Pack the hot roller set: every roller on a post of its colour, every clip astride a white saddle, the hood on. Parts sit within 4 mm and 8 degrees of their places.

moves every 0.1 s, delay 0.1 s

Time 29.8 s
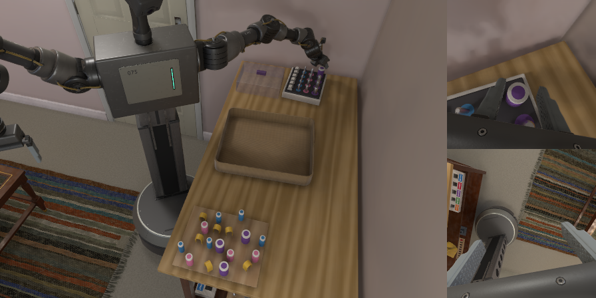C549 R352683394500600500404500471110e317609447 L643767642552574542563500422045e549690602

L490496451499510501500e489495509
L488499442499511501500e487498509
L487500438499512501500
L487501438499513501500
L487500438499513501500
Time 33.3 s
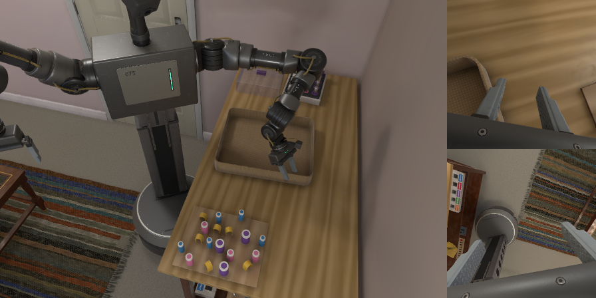C549 R352683394500600500404500471110e317609448 L568766445538584461428500430045e583677512

L460500451501512501500
L460499452501512501500e481497450
L459499453500512501500
L460499454500512501500
L459500454501513501500
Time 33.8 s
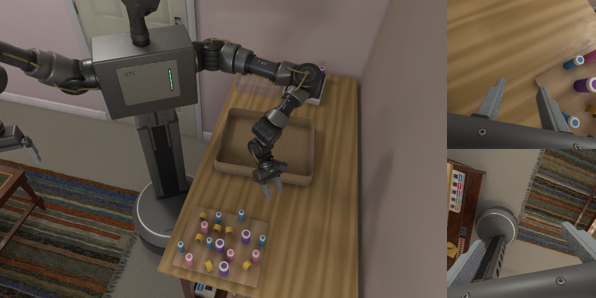C549 R352683393500600500404500471110e317609448 L549766420528585455415500447045e574676486

L459500454501513501500
L459502455501512500500e471503461
L459506455501512500500e469505462
L463513460501512500500e472509467
L471520469500510501500
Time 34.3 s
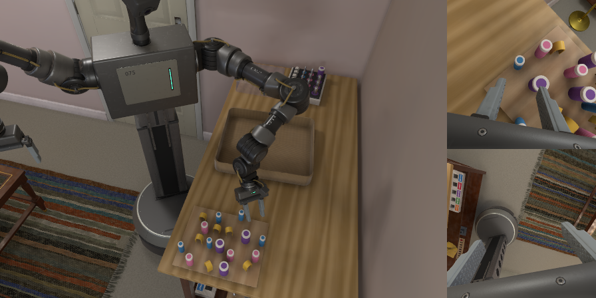C549 R352683393500600500404500471110e316608448 L529768396518586453406501466045e561678466

L481521480500508501500
L491518491500505500500
L498512498
L500506501499501500500
hold
